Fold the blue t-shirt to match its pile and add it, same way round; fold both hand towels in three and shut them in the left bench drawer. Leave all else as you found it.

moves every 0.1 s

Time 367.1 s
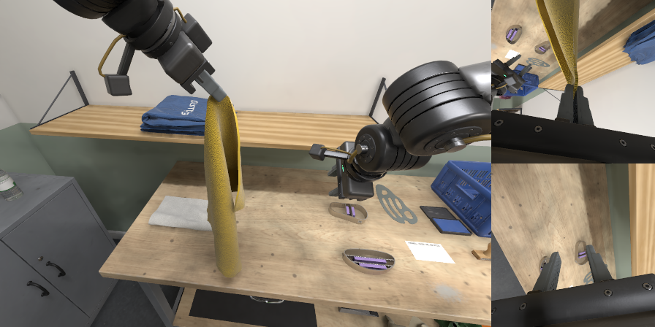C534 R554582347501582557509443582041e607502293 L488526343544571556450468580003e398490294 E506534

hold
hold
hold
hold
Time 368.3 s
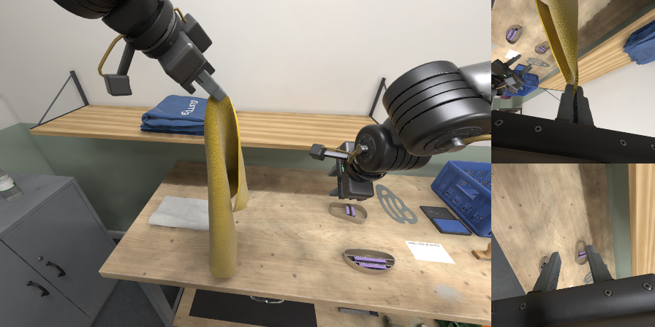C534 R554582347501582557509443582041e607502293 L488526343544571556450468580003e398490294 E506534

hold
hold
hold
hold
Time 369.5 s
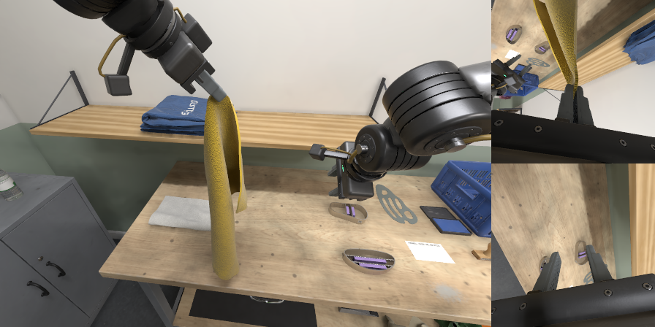C534 R554582347501582557509443582041e607502293 L488526343544571556450468580003e398490294 E506534

hold
hold
hold
hold
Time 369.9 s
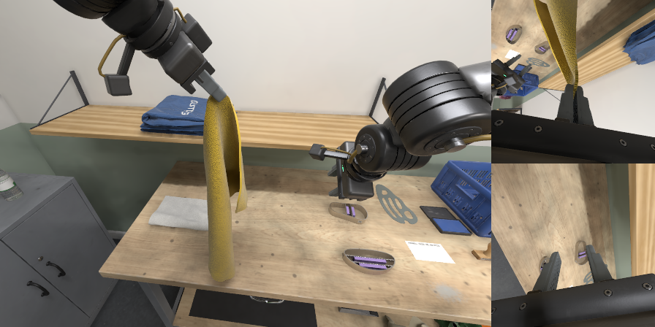C534 R554582347501582557509443582041e607502293 L488526343544571556450468580003e398490294 E506534

hold
hold
hold
hold
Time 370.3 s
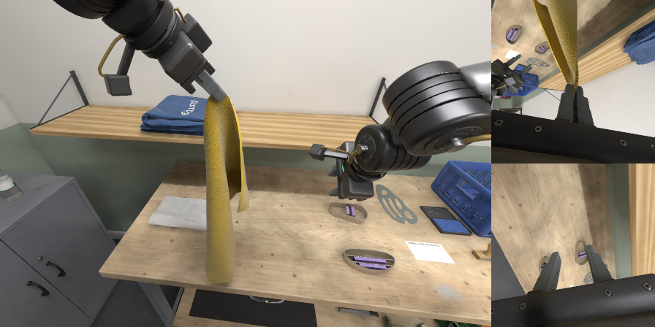C534 R554582347501582557509443582041e607502293 L488526343544571556450468580003e398490294 E506534

hold
hold
hold
hold
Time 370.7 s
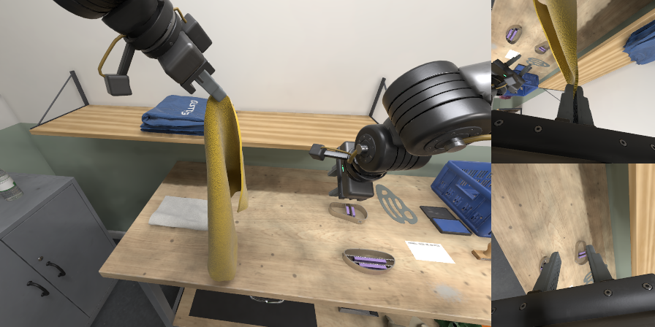C534 R554582347501582557509443582041e607502293 L488526343544571556450468580003e398490294 E506534

hold
hold
hold
hold
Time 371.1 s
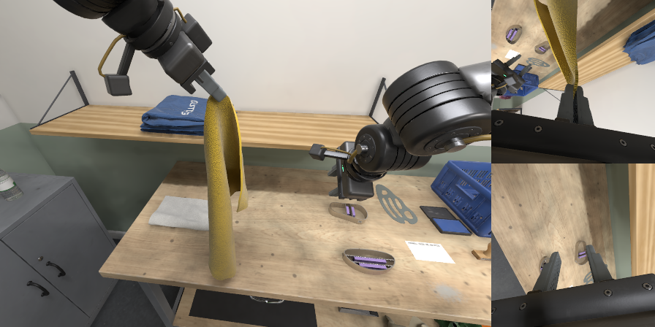C534 R554582347501582557509443582041e607502293 L488526343544571556450468580003e398490294 E506534

hold
hold
hold
hold
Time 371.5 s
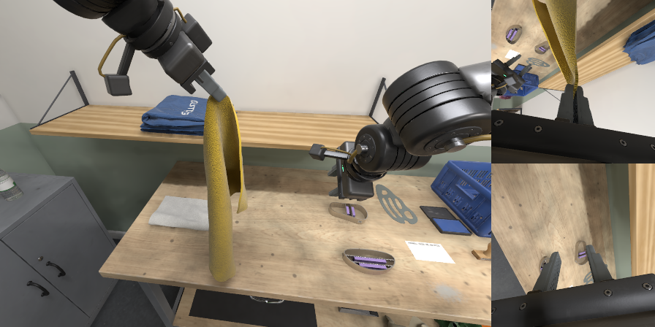C534 R554582347501582557509443582041e607502293 L488526343544571556450468580003e398490294 E506534

hold
hold
hold
hold
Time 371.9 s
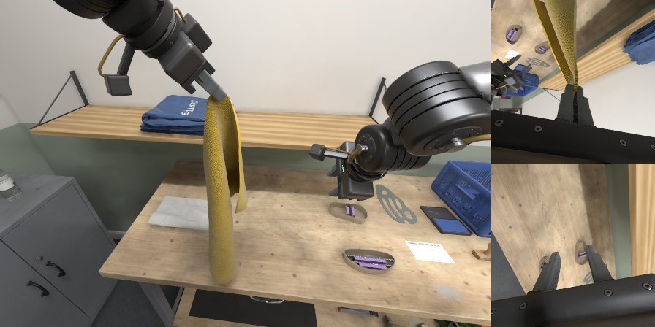C534 R554582347501582557509443582041e607502293 L488526343544571556450468580003e398490294 E506534

hold
hold
hold
hold
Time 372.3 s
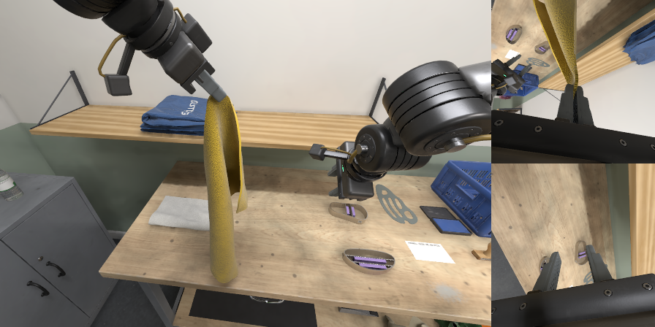C534 R554582347501582557509443582041e607502293 L488526343544571556450468580003e398490294 E506534

hold
hold
hold
hold
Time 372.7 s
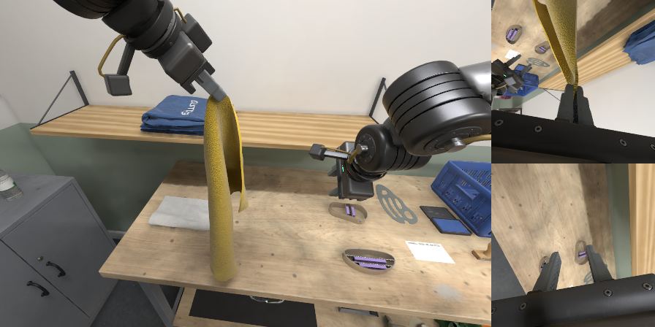C534 R554582347501582557509443582041e607502293 L488526343544571556450468580003e398490294 E506534

hold
hold
hold
hold
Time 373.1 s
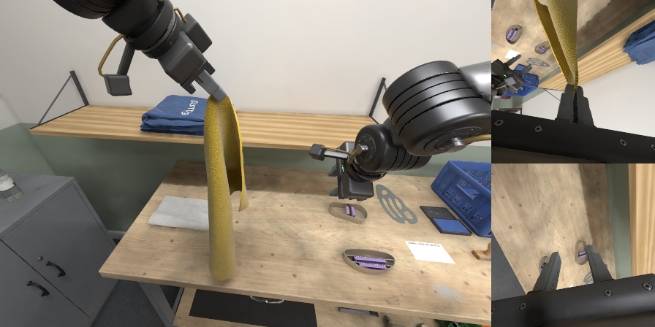C534 R554582347501582557509443582041e607502293 L488526343544571556450468580003e398490294 E506534

hold
hold
hold
hold
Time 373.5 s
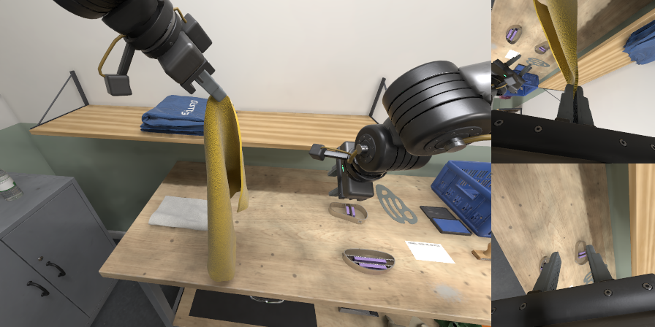C534 R554582347501582557509443582041e607502293 L488526343544571556450468580003e398490294 E506534

hold
hold
hold
hold
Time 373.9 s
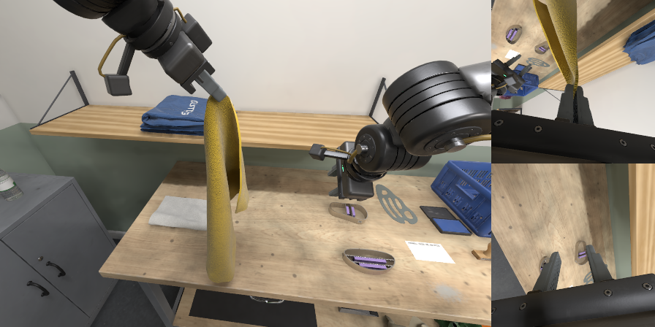C534 R554582347501582557509443582041e607502293 L488526343544571556450468580003e398490294 E506534

hold
hold
hold
hold
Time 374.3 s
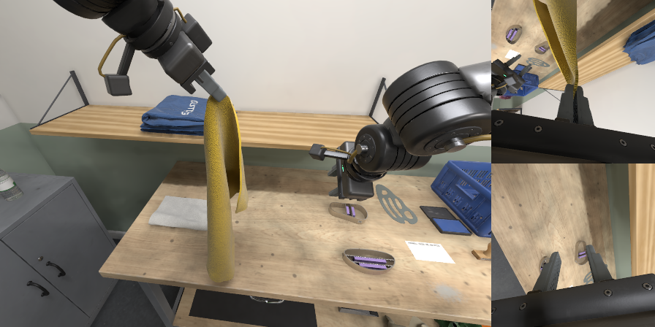C534 R554582347501582557509443582041e607502293 L488526343544571556450468580003e398490294 E506534

hold
hold
hold
hold
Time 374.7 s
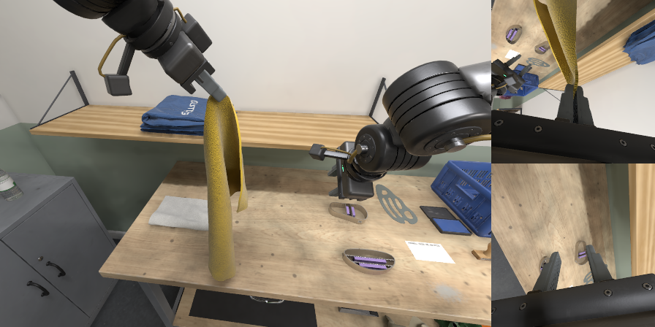C534 R554582347501582557509443582041e607502293 L488526343544571556450468580003e398490294 E506534

hold
hold
hold
hold
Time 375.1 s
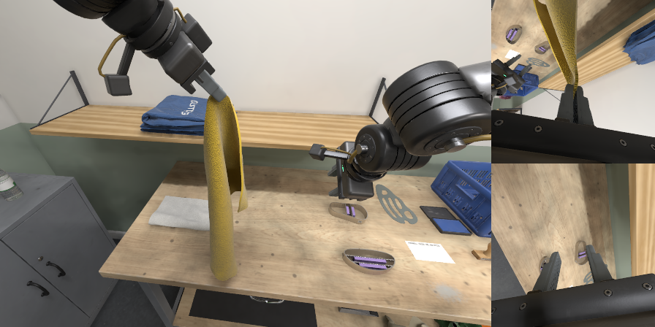C534 R554582347501582557509443582041e607502293 L488526343544571556450468580003e398490294 E506534

hold
hold
hold
hold
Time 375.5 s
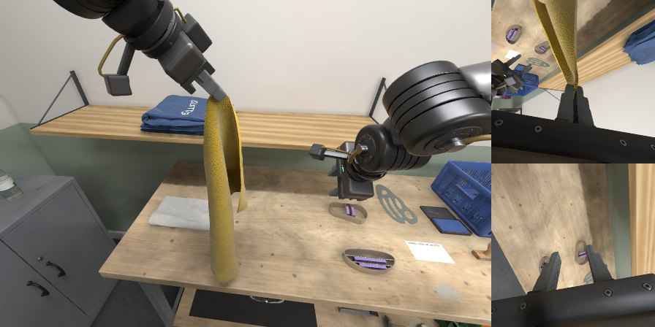C534 R554582347501582557509443582041e607502293 L488526343544571556450468580003e398490294 E506534

hold
hold
hold
hold
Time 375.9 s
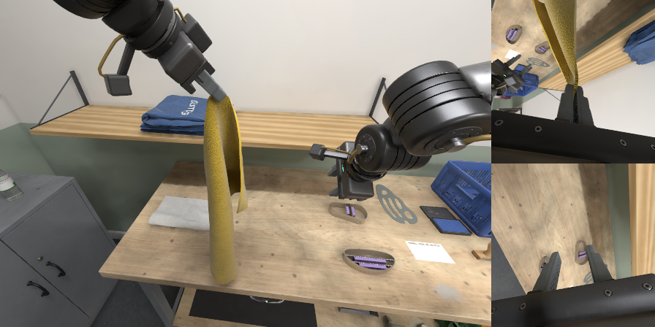C534 R554582347501582557509443582041e607502293 L488526343544571556450468580003e398490294 E506534

hold
hold
hold
hold
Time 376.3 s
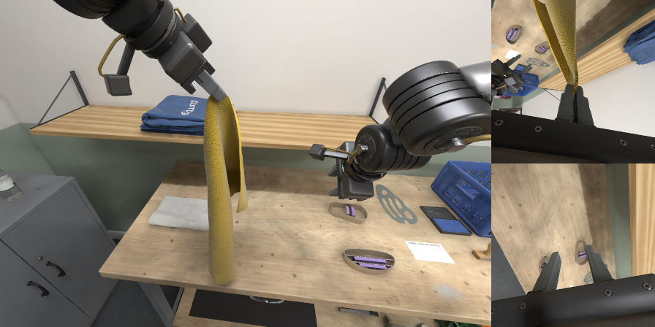C534 R554582347501582557509443582041e607502293 L488526343544571556450468580003e398490294 E506534

hold
hold
hold
hold
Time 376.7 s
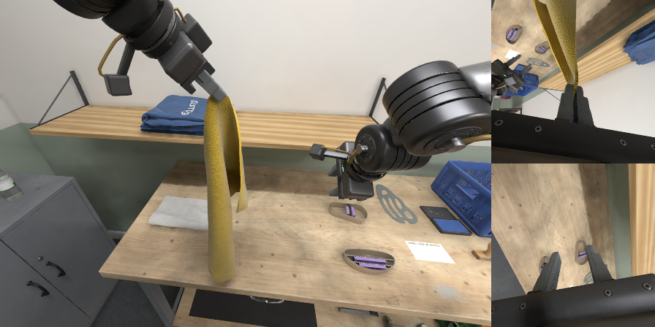C534 R554582347501582557509443582041e607502293 L488526343544571556450468580003e398490294 E506534

hold
hold
hold
hold
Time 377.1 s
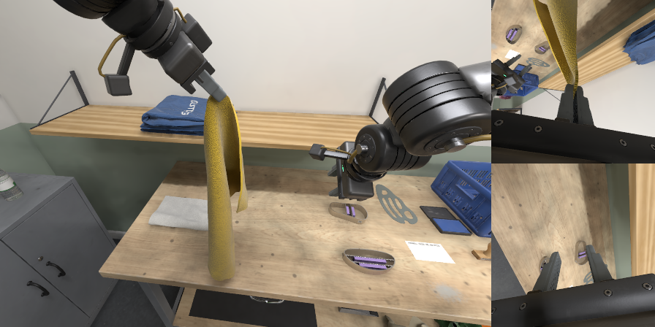C534 R554582347501582557509443582041e607502293 L488526343544571556450468580003e398490294 E506534

hold
hold
hold
hold
hold
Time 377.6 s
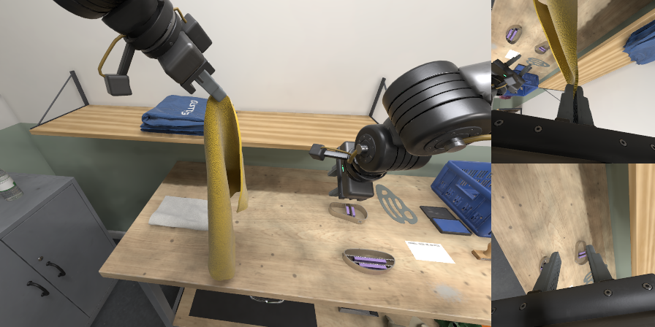C534 R554582347501582557509443582041e607502293 L488526343544571556450468580003e398490294 E506534

hold
hold
hold
R498500499501501502503 L499499502500499500500
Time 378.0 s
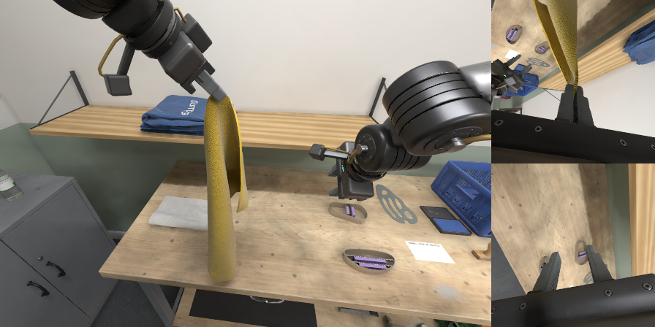C534 R554582347501582557509443582041e607502293 L488526343544571556450468580003e398490294 E506534

R495501499502502505500 L499499504500498500500
R492501500503503507500 L500499507501497500500
R490501500504503509500 L500499509501497500500
R489502500504504510500 L500499510501496500500
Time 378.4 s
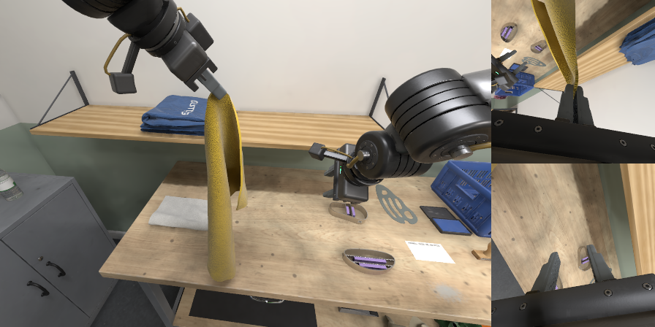C534 R550583347494579561519441578044e608504293 L487526347542570558447467578003e400489294 E506534

R489502500504504511500 L500498511501496499500
R488501501504504511500 L500498511501496499500
R488501501504504510500 L499498510501496500500
R488502501504504510500 L499498509501496500500
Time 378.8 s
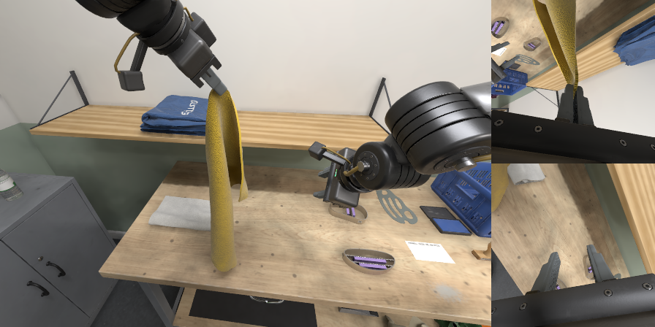C534 R545583347487574566532440573044e610507295 L487525351538569561442467575003e402489295 E506534

R488501501504504511500 L500498509501496499500
R488501501504504511500 L500499510500496499500
R488501501505504510500 L500499510500496500500
R487502501505504510500 L499499510501496500500e506495498
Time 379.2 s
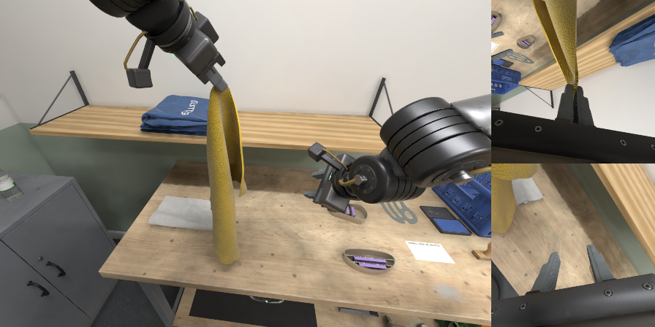C534 R540584348480567571546442567044e609510297 L487525355536569563438467571003e404489296 E506534

R487502502504504511500 L499498509501496500500e506493495
R487501502504504511500 L499498509501496500500e506493495
R487501501504504510500 L500498509501496500500e506495497
R487501501504504510500 L500498509501496499500e506496499
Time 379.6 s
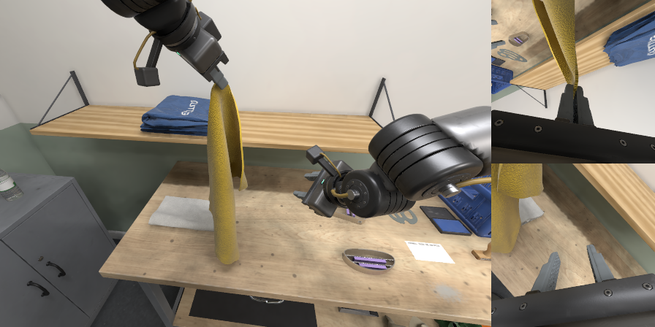C534 R535585348475560576558446561044e607513300 L487524359532568566434466567003e407487295 E506534

R487501502504504511500 L499499509501496499500
R486502503503504511500 L499499509501496500500
R486502503502503511500 L499499509501497500500
R487501503502503511500e492507507 L500498509501497500500
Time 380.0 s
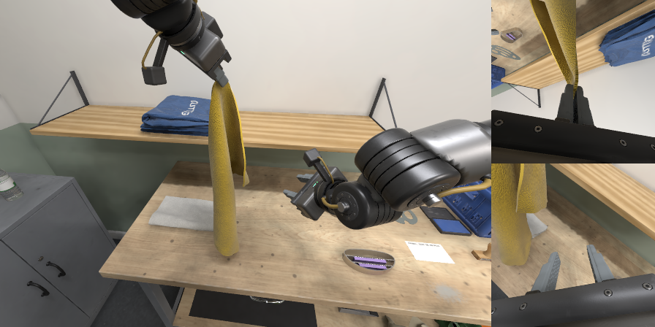C534 R529585349470552580569454556044e603516304 L487524363529567568431466564003e409486295 E506534

R487501503503503511500e491506507 L500498509501497500500
R486501503503504511500 L500498509501496500500
R486502503502504512500 L499499508501496499500
R485502503502503511500 L499499508501496499500
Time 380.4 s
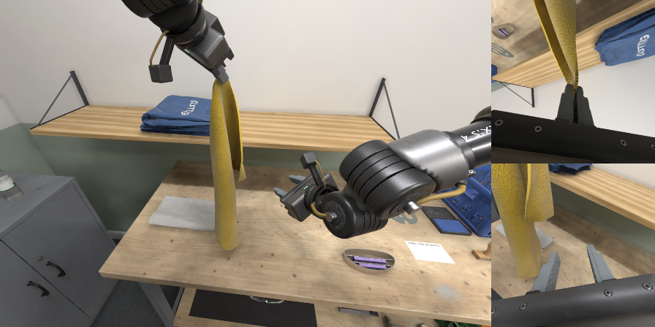C534 R523586351466545583579465551044e599518307 L486523367526567570428466560003e412486297 E506534

R486502504503503511500 L499499509501497500500
R486502504503503511500 L500498509501497500500
R486502504502504511500 L500499509501496500500
R485501504502504511500 L500499508501496499500
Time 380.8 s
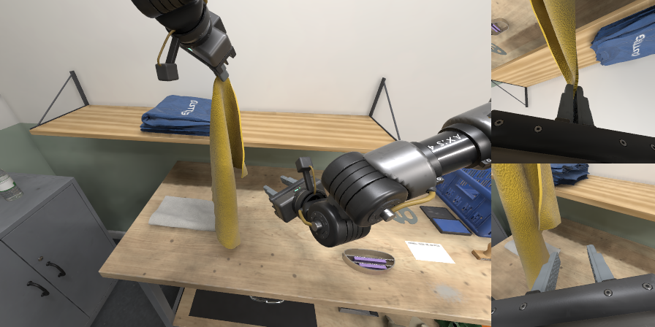C534 R517587353464536586586477545044e592522311 L486523371523566572425465556003e414486297 E506534

R485501504503503511500 L499499508501496499500
R484502505503503511500 L498498508501497499500
R485502505502503511500 L500498508501497500500
R485502505502504512500e468503508 L500498508501497500500
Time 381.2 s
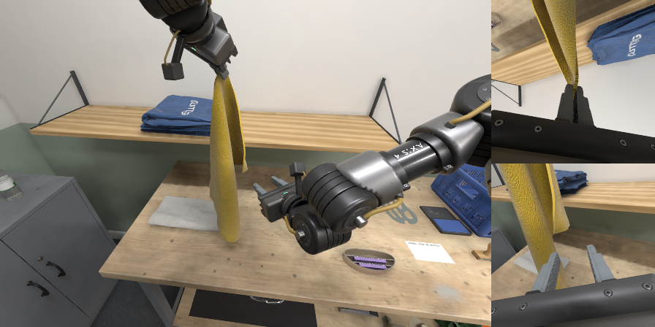C534 R511588355463528589591490541044e585526315 L486523374520565573422465552003e417486298 E506534

R487502505502504511500e459503508 L500498507501496500500
R488502505502503508500e460506507 L499499506501497500500
R490501504502502506500e467508505 L498499504501498500500
R495500503501501504500e480504502
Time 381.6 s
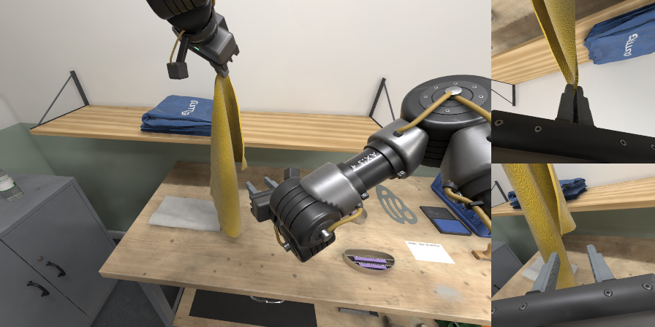C534 R506588356463521591593500538044e570528317 L486522377518564575420465549003e420486299 E506534

Re492502501
R502499501
hold
hold
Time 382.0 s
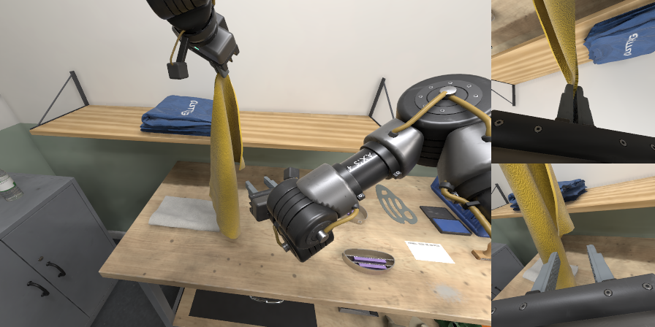C534 R506588356464521591593500537044e568528318 L486522377517564575420465549003e419486299 E506534

hold
hold
hold
R500501500
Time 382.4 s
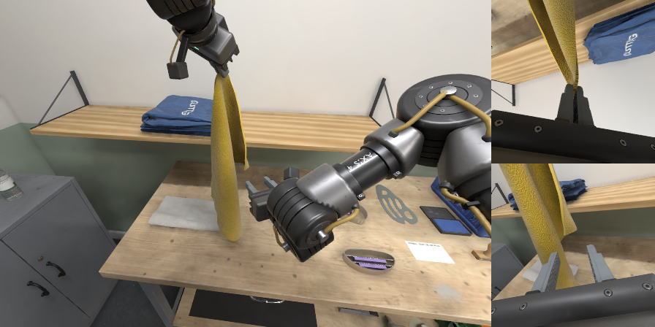C534 R506588356464521591593500537044e568528317 L486522377518564575420465549003e420486299 E506534

L500499499
hold
R500499500
Re498503501
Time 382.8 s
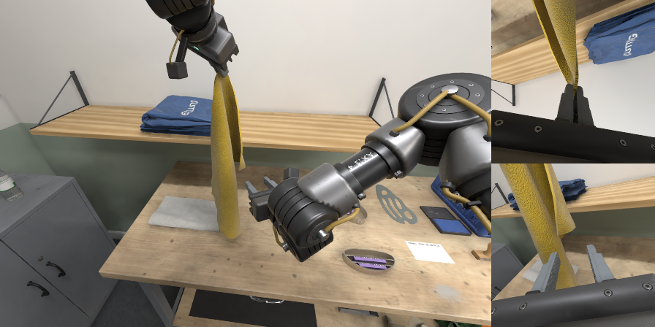C534 R506588356464521591593500537044e569528317 L486522376518564575420465549003e419486299 E506534

Re498504501 L500500500
R500500500500500500500e497504501
hold
hold
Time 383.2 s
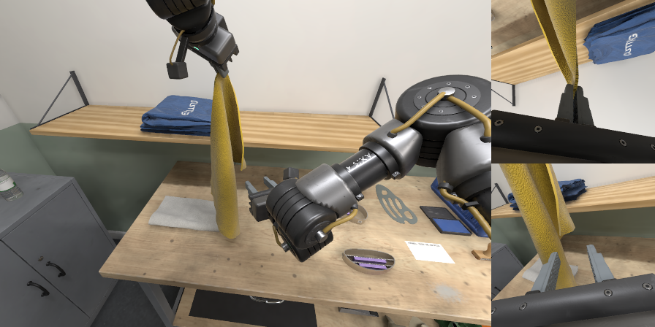C534 R506588356464521591593500537044e568528318 L486522377517564575420465549003e419486299 E506534

hold
L500499499
hold
hold
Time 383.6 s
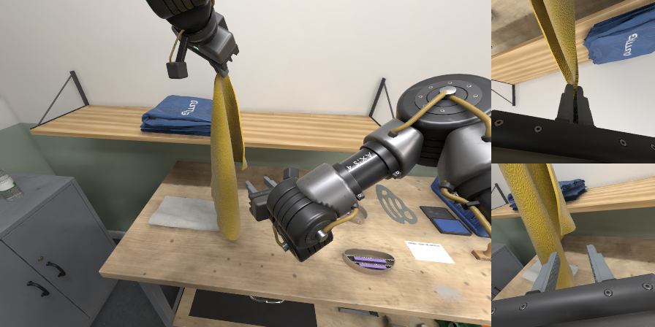C534 R506588357464521591593500537044e568528318 L486522376518564575420465549003e419486299 E506534

hold
hold
hold
hold
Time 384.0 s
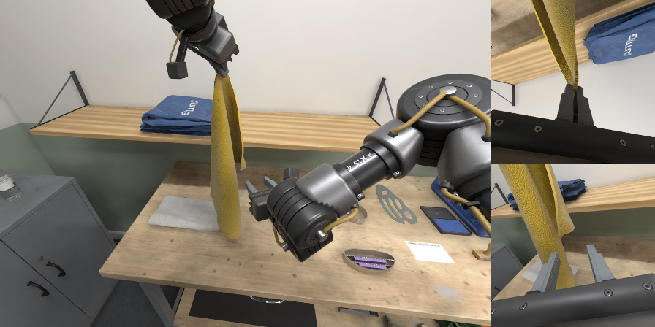C534 R506588357464521591593500537044e568528317 L486522376518564575420465549003e419486299 E506534

hold
hold
hold
hold
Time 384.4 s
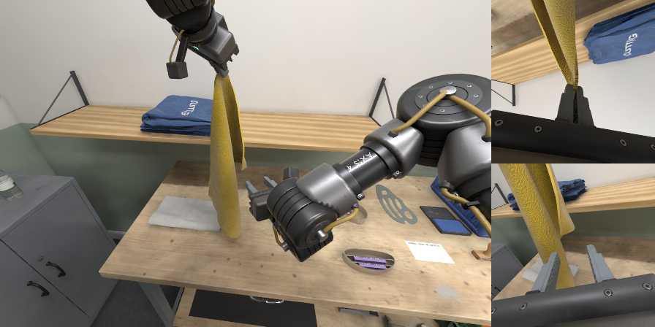C534 R506588357464521591593500537044e568528317 L486522376517564575420465549003e419486299 E506534

hold
hold
hold
hold
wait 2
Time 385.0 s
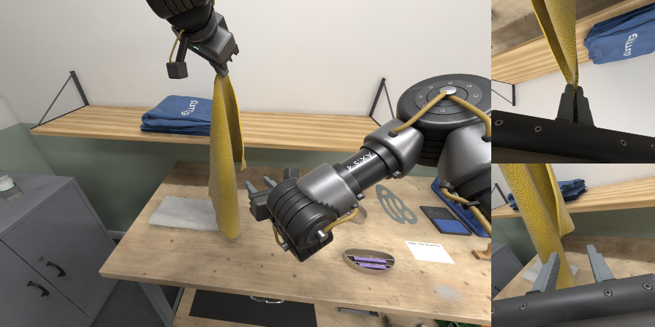C534 R506588357464521591593500537044e568528317 L486522376518564575420465549003e419486299 E506534

hold
hold
hold
hold
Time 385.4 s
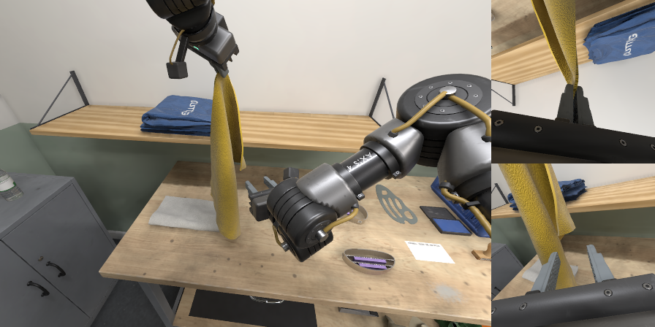C534 R506588357464521591593500537044e568528317 L486522376518564575420465549003e419486299 E506534

hold
hold
hold
hold
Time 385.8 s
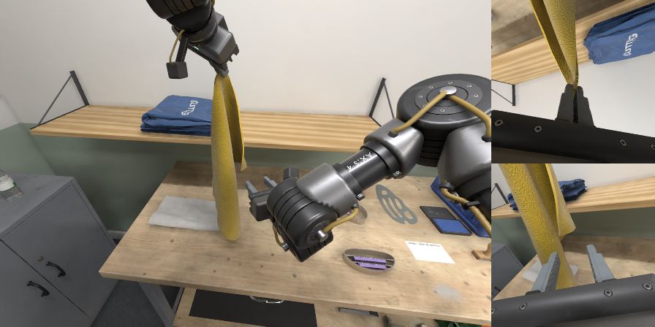C534 R506588357464521591593500537044e568528317 L486522376518564575420465549003e419486299 E506534

hold
R499497501e497494498
R497495503500501500500e492490497
R495492505500502500500e488485495
R494491507500502500500e490486494
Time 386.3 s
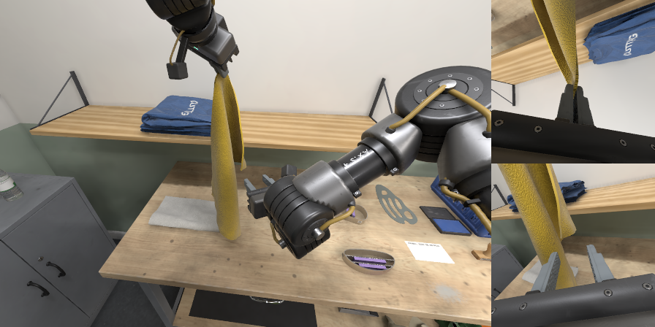C534 R505587358465521591593500536044e565525316 L486522376517564575420465549003e419486299 E506534

R493490508500502500500e494488495
R494491509500502500500
R495493509500502500500
R496495509500502500500
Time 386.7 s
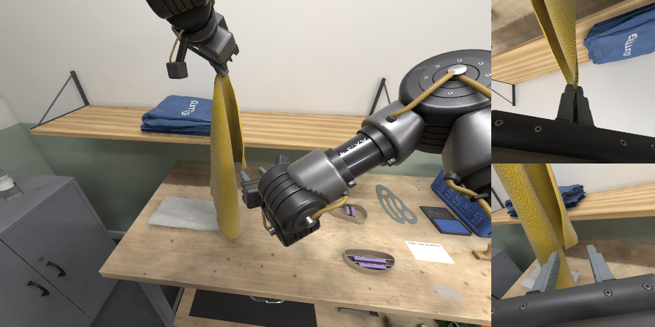C534 R502583362468521592595500533044e564521315 L486522376518564575420465549003e419486299 E506534

R495497509500502500500
R495498510500502500500
R495500510500502500500
R496500510500502500500e502507503
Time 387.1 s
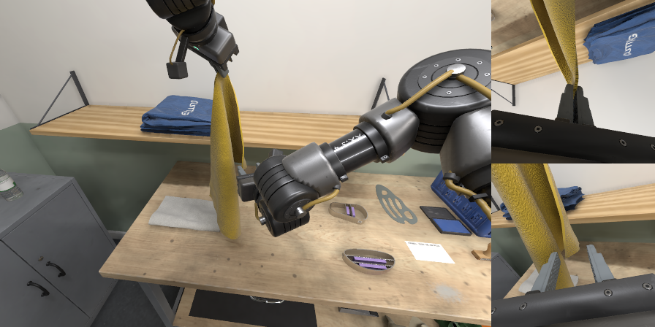C534 R501582366471521593595500530044e564521315 L486522376517564575420465549003e419486299 E506534

R497501511500502500500
R498502512500502500500
R498504512500502500500
R498504511
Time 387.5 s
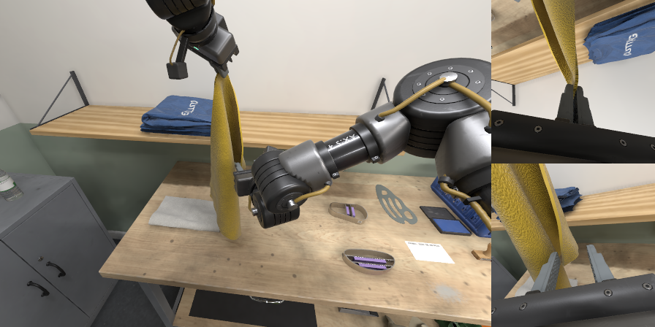C534 R499584371474521594596500527044e564523316 L486522376517564575420465549003e419486299 E506534

R498503509500501500500
R499502507500501500500
R499502504
hold
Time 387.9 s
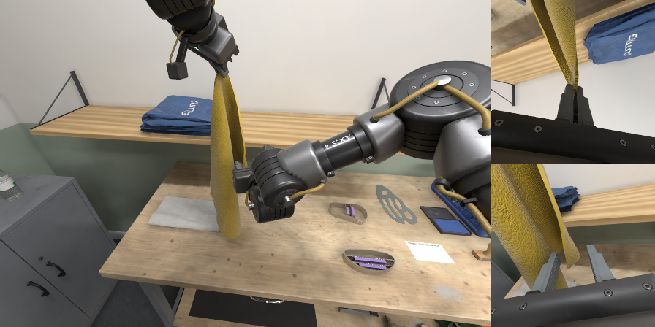C534 R499585374475521595597500525044e563524316 L486522376518564575420465549003e419486299 E506534

hold
hold
hold
hold
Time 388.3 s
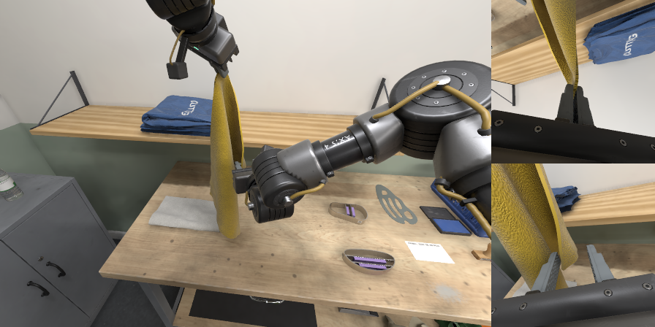C534 R498585374475521595597500525044e563524316 L486522376518564575420465549003e419486299 E506534

R501499499
hold
hold
hold
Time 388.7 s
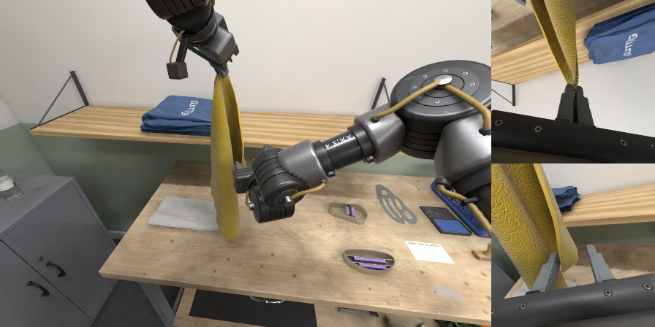C534 R499585374475521595597500525044e564524316 L486522376518564575420465549003e419486299 E506534

hold
hold
hold
R499500500500500500460
R498500500500500500460
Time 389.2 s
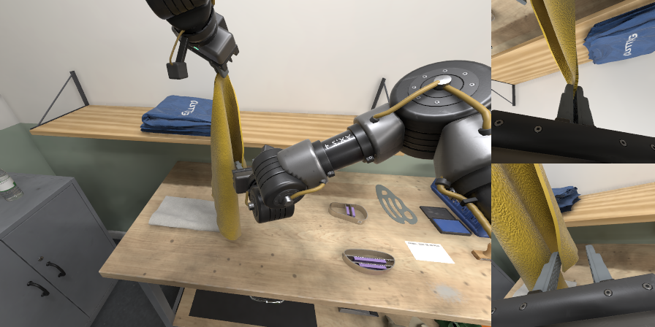C534 R498585374475521595597500525033e563524316 L486522376517564575420465549003e419486299 E506534

R497500499500500500460
R497500499
R497500500
R498500500
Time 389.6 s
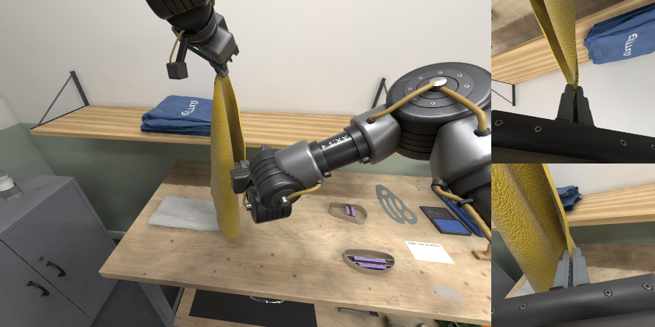C534 R497585374475521595597500525003e562525316 L486522376518564575420465549003e419486299 E506534

R498500500
R498500500
hold
hold
